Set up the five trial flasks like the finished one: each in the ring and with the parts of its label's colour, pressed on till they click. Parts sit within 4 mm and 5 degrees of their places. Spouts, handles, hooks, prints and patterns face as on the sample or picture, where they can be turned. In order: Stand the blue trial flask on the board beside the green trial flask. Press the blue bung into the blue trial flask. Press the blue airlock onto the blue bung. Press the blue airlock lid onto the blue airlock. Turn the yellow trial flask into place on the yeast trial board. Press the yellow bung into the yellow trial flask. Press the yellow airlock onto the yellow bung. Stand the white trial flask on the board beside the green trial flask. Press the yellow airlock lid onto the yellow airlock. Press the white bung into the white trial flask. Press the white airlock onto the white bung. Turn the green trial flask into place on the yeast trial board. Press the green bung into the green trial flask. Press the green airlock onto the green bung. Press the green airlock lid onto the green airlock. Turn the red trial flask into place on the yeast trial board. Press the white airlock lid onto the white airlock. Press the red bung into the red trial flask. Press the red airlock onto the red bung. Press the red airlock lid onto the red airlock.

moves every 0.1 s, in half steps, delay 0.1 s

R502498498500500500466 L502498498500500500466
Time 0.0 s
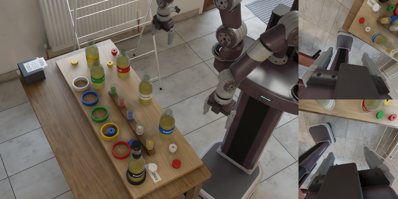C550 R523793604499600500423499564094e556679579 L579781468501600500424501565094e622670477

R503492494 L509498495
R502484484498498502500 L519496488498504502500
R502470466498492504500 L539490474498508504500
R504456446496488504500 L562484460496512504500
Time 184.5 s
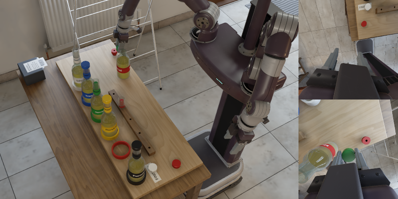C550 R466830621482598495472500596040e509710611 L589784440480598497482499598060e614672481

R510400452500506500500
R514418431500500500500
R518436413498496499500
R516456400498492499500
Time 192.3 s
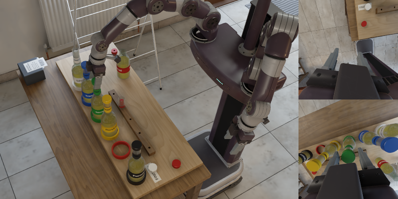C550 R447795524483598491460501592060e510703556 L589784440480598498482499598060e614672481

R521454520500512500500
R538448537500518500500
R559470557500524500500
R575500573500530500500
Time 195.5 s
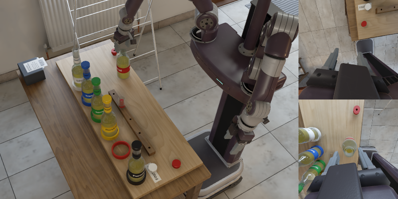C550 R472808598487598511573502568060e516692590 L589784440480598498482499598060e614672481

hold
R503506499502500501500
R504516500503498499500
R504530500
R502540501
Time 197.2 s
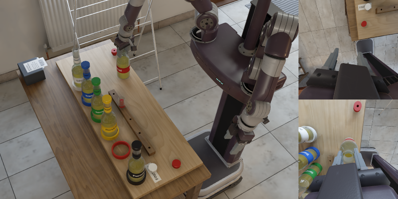C550 R473818598487598512573501569037e512700589 L589784440480598498482499598060e614672481

R503498499502500501490
hold
R502498501500500500500
hold
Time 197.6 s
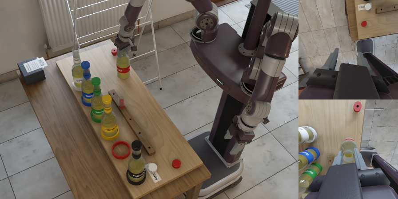C550 R473818598487598513573501569037e512700589 L589784440480598498482499598060e614672481

hold
hold
R504484498501498498500
R508472491503494499500
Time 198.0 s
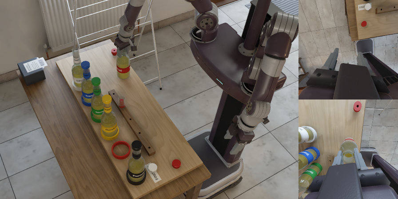C550 R473818598487598512573501569037e512699589 L589784440480598498482499598060e614672481

R523462470504484498500
R544462447506476494500
R557470434509470494500
R560474429510466495500
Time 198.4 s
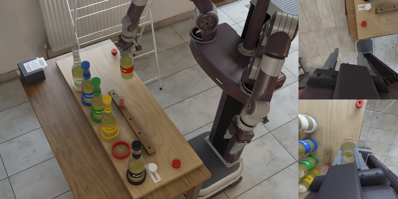C550 R479812590489598515562495578037e517694585 L589784440481598497482499598060e614672481

R557482429508466495500
R552490433505466496500
R549494434504464498500
R547494435501464498500
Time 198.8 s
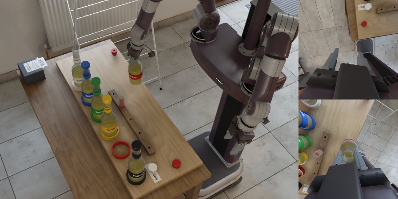C550 R489810577488598517543490590037e525690574 L589784440480598498482499598060e614672481

R542492434500464500500
R538492434500464500500
R532492433500462500500
R527494432500462500500
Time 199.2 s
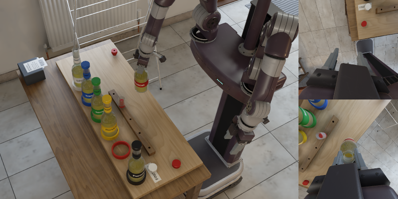C550 R499809560484598513514489598037e532689566 L589784440480598498482499598060e614672481

R523494432500464500500
R520492428500464500500
R516492423500464500500
R510492417500464500500
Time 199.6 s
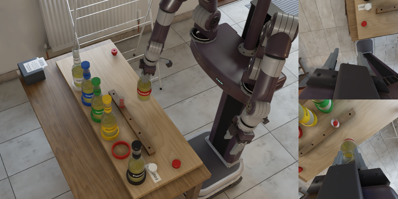C550 R504809545481598509487488598037e536688558 L589784440480598498482499598060e614672481

R504492409500462500500
R497492400497462501500
R488492397496464500500
R478490393496468500500
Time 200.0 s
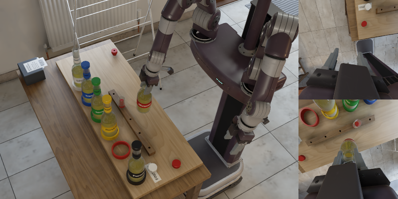C550 R505808528480598504464489593036e537689548 L589784440480598497482499598060e614672481

R468490394494470499500
R462490397494474499500
R452490401494478499500
R448490405491480499500
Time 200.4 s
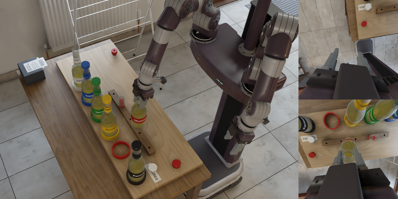C550 R497808502483598497443493582037e534694538 L589784440480598498482499598060e614672481

R444490407491482499500
R443490409494484499500
R446494416494486499500
R452498424491488499500
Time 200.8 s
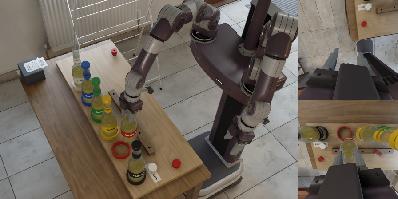C550 R486807482487599491433498574037e528705531 L589784440480598498482499598060e614672481

R469500451493490500500
R484500476
R492498493499496502500
R497496498
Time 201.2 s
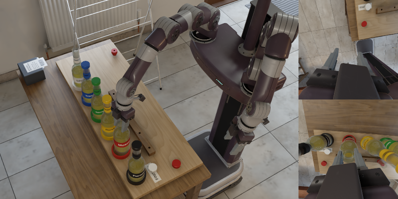C550 R480809472488598487428501570037e524716527 L589784440480598498482499598060e614672481

hold
hold
hold
hold
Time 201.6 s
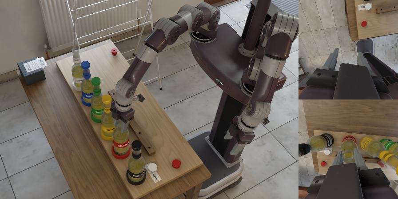C550 R480809472488598487428500569037e524717527 L589784440480598498482499598060e614672481

hold
hold
hold
R501492505
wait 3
R500502504497500501500
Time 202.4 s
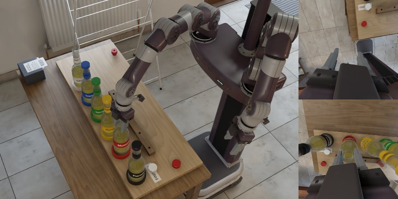C550 R480809472488598487428500569037e524717527 L589784440480598498482499598060e614672481

R498512503
R500520504
R500522504
R501520505
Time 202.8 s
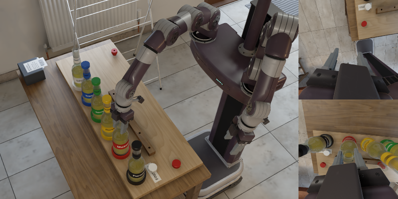C550 R479812472488598486428501569037e523719527 L589784440480598498482499598060e614672481

R502512504
R502504504
R501498503
R501496503
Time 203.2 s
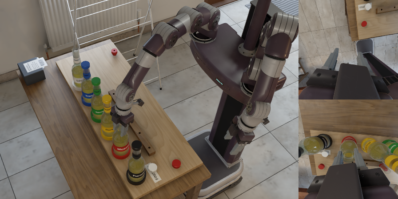C550 R479817473488598486428501569037e523722526 L589784440480598498482499598060e614672481

hold
hold
R501500503499500502523
hold
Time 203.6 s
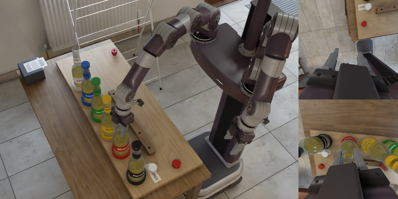C550 R479817472488598486428501569038e523723526 L589784440480598498482499598060e614672481

R502500504500500500500
hold
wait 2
R501484503
R502466504
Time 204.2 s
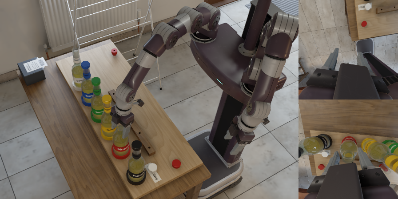C550 R479817472487598486428501569060e523723526 L589784440480598498482499598060e614672481

R509440505496500502500
R519428507496498502500
R538448511496496502500
R556488515498494503500
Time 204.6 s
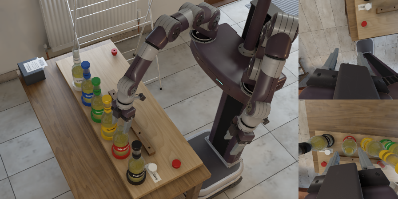C550 R481806473486598484427501569060e525712528 L589784440480598498482499598060e614672481

R569530514498492503500
R576560509495490504500
R577576497493488503500
R572578485493486503500
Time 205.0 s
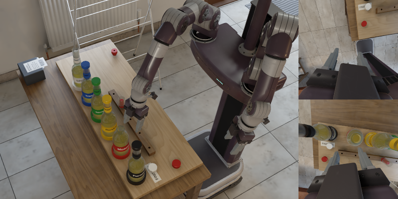C550 R495811475484597480424501565060e532707528 L589784440480598498482499598060e614672481

R564580471495486504500
R556580457495486504500
R547578442493486503500
R539574432492488502500
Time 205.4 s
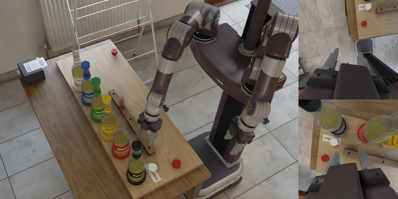C550 R509829469484596476417500556060e537718520 L589784440480598498482499598060e614672481

R529570429493490503500
R523562435493492503500
R516546454493494503500
R507528476
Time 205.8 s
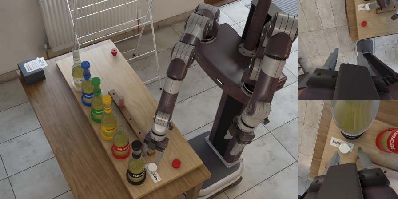C550 R516845454484594471413501550060e542738513 L589784440480598498482499598060e614672481

R502512489497498501500
R500502496
hold
R501498503
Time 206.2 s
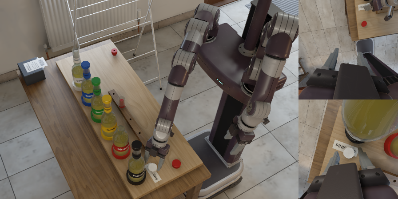C550 R517849450484594469412501548060e543744513 L589784440480598498482499598060e614672481

hold
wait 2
R499504502
R499512502
R499524502
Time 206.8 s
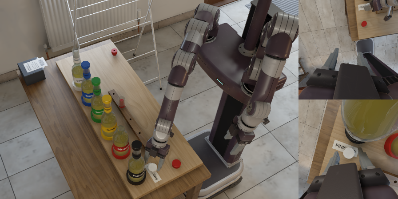C550 R517850450484594469412501548060e543744513 L589784440480598498482499598060e614672481

R500532500
R500524500
R501512503
R501506503
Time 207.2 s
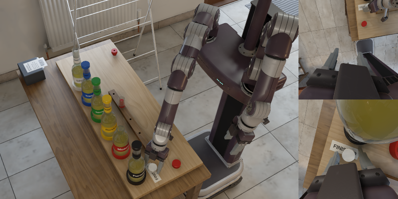C550 R517855450484594469412501548060e543751513 L589784440480598498482499598060e614672481

R501504503
hold
hold
R501498503498500499460
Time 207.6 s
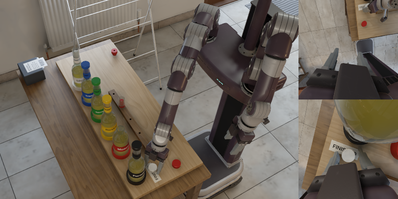C550 R517857450484594469412501548060e543752513 L589784440480598498482499598060e614672481

R501498503498500499460
R501498503500500500460
R501498503500500500490
R501498503500500500490
